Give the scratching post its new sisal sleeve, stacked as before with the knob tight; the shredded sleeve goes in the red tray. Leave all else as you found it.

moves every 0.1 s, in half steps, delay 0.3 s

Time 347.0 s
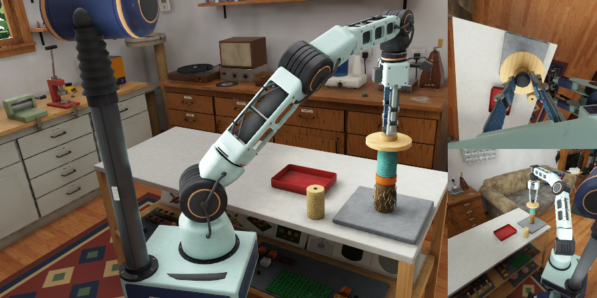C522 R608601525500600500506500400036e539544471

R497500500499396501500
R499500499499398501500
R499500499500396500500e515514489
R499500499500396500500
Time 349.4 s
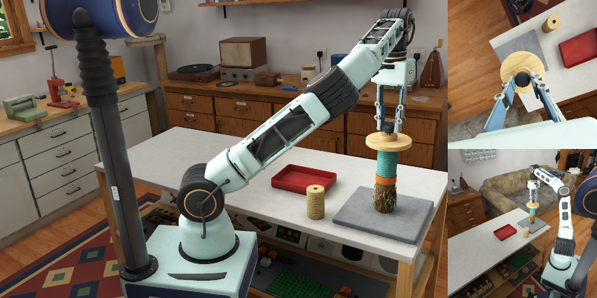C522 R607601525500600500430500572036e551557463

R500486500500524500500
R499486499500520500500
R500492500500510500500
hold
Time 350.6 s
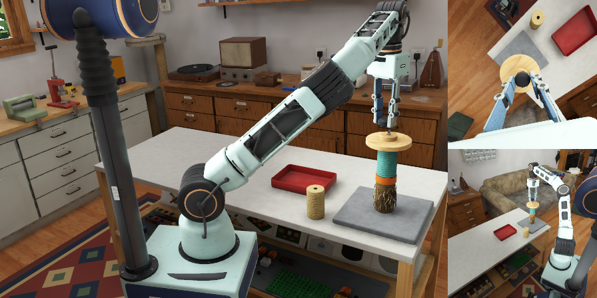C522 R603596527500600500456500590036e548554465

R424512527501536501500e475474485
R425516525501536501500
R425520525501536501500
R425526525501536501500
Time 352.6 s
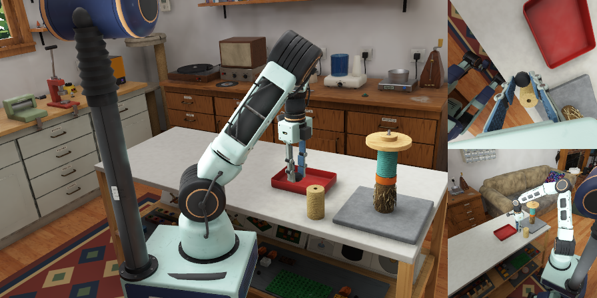C522 R544647547499600499579501562036e532538469

R500564500500526500500
R499550499501516499500
R499532499
R500518500500502500500
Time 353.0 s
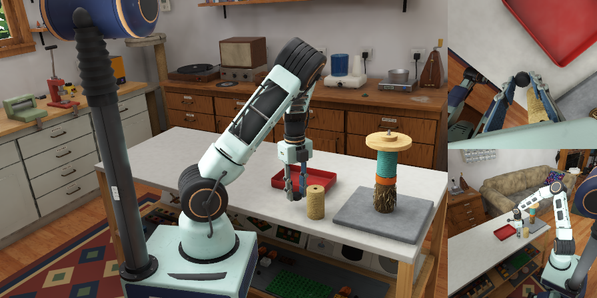C522 R543664547499600499592501539036e536543476

hold
hold
R500500500
hold
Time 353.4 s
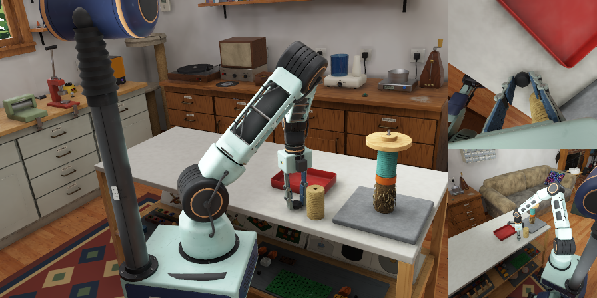C522 R543670547500600500594500534036e538545479

hold
hold
R500500500500500500510
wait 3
R500496500500500500523
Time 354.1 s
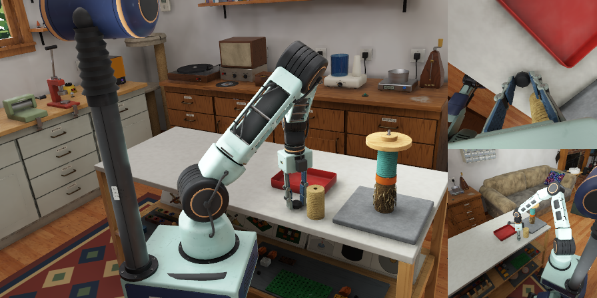C522 R543670547500600500594500534040e538545479

R500482500
R501462501500506500500
R503432500500520500500
R506410497500530500500
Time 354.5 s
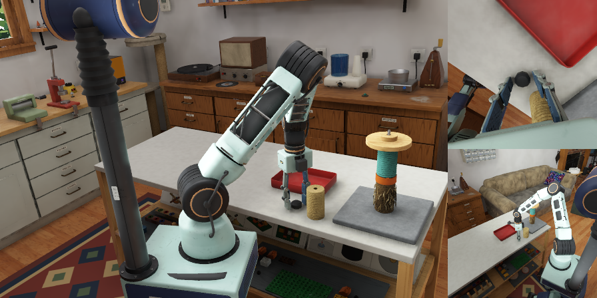C522 R543670547500600500594500534058e538545479

R509396498500534500500e455456468
R513392496500538500500e455460468
R519392494499538501500
R522394491499538501500
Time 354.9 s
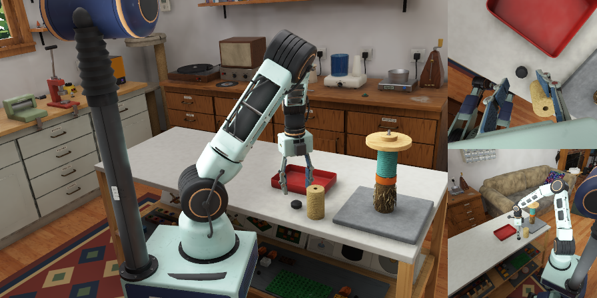C522 R544650547500600501599500515070e528535473

R529396490499538501500
R536396489499538501500
R543400485499538501500
R552404482500538500500e492494491
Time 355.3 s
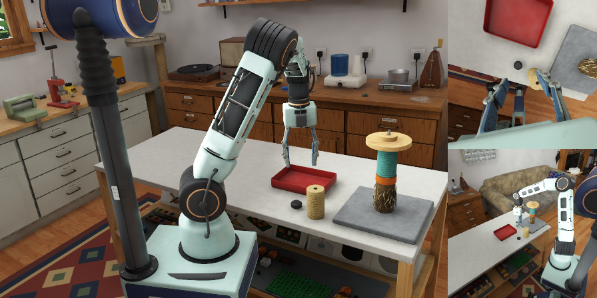C522 R549627545500600500599500486070e518528468

R560410480500538500500
R569420475499538501500
R578430472499538501500
R589442470499538499500
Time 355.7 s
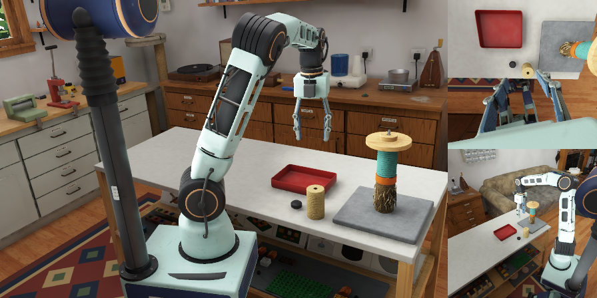C522 R558607542500600501593500462070e514526466

R598456467499538499500
R601476465499538501500
R605496463499538501500e562544514
R603514465499536499500e562548514
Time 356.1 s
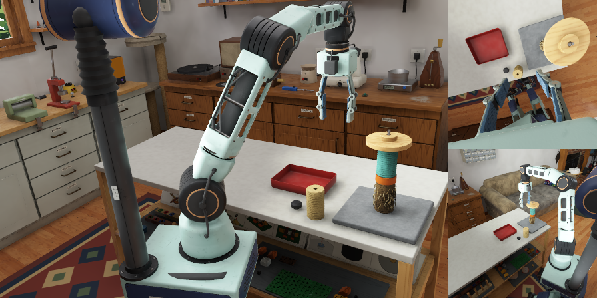C522 R575592536500600501578500437069e519528467

R593532469499534499500
R576538473499530499500
R553534481499522499500
R529520490500512497500
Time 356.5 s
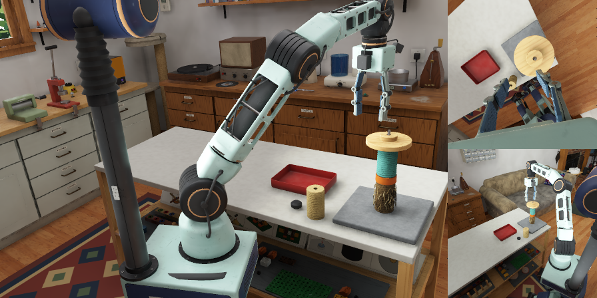C522 R597592529499600501558501418070e532537471

R513508496
R503502497499502499500
hold
R500500500
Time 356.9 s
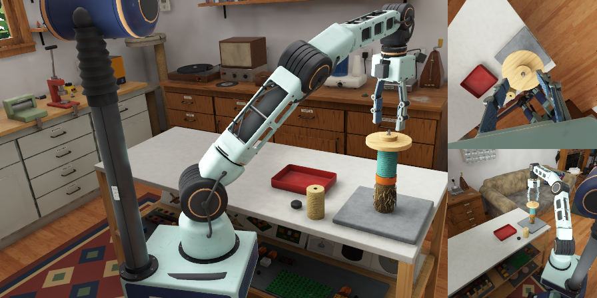C522 R607598525500600501545501411070e538544473

R500504500
R500512500
R500522500
R501532499
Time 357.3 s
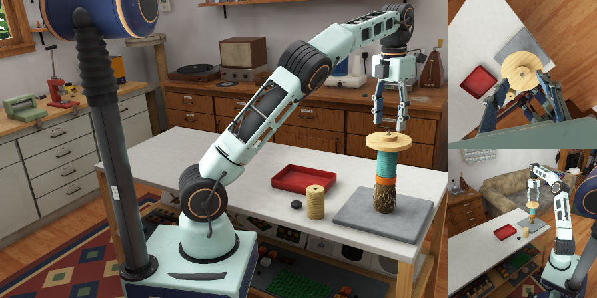C522 R607598525500600500545500411069e538544473

R500534500500500500486
R500526500
R500516500
R500508500
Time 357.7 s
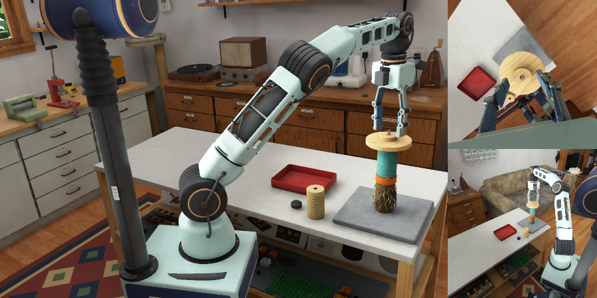C522 R607605525500600500545500411068e538544471

hold
hold
R500500500500500500481
hold
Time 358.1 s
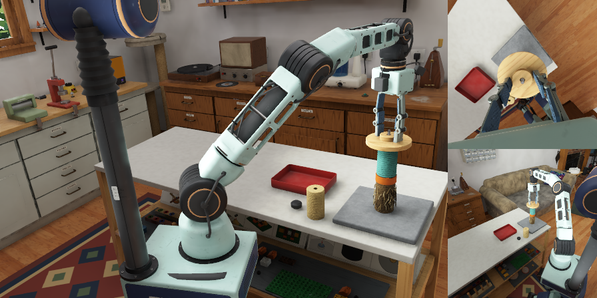C522 R607607525500600500545500411056e538544471

hold
hold
hold
hold
hold
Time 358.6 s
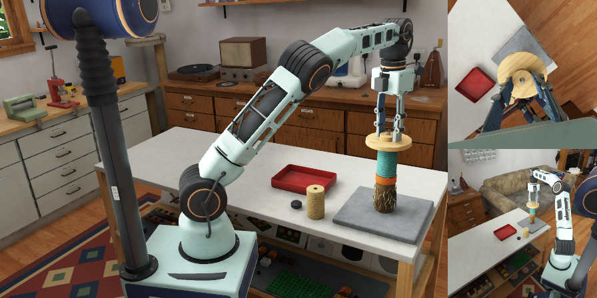C522 R607607525500600500545500411047e538543471

hold
R500488500
R500474500
R500454500
R500442500
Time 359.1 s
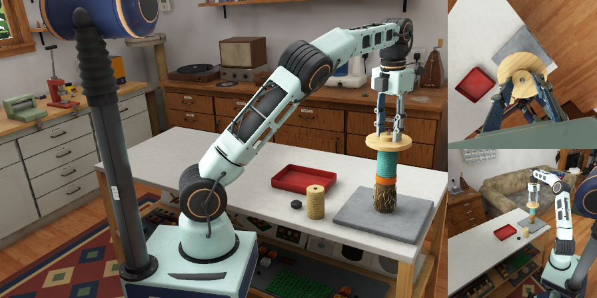C522 R607607525500600500545500411047e538543471

R500448500
R500466500
R500484500
hold
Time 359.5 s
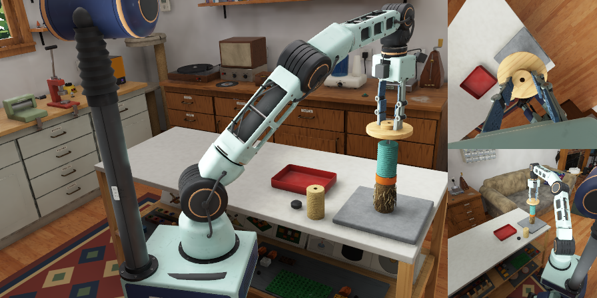C522 R607596525500600500545500411047e538544473

hold
R490498507
R474494516e488486492
R451492532e476476492
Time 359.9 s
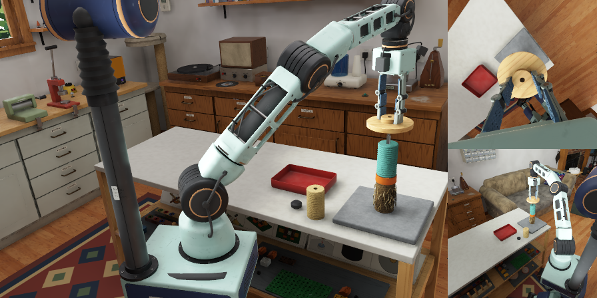C522 R607593525500600500545500411047e538544475

R433494542e465468494
R420502552e459466500
R416508556e459470503
R414514557e460474504
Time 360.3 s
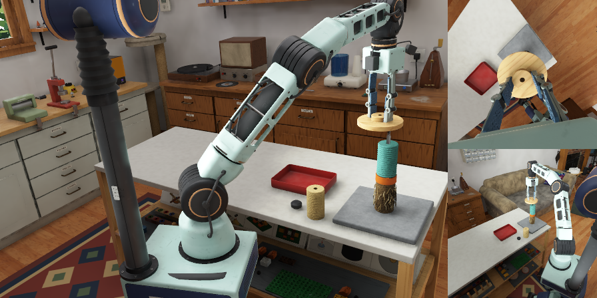C522 R598592531500600500545500411047e533539474

R413518556e464478506
R413524556
R416528553
R417532555
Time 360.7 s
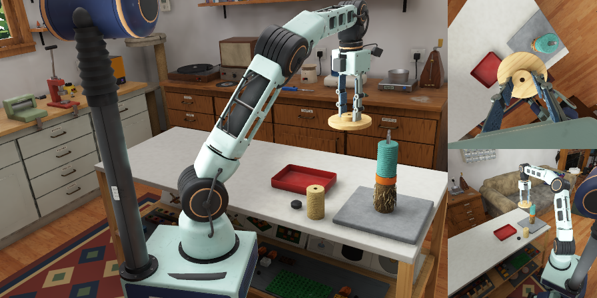C522 R581595542500600500545499411047e526534474

R417536555
R418538553
R420540552e489500518
R420542552e495502521
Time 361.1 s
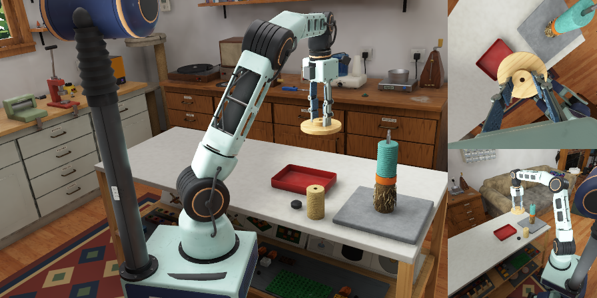C522 R560603556500600499545499411047e518530479

R421546550e495504527
R423550549e493508531
R423552549e494512535
R426554549e497514538
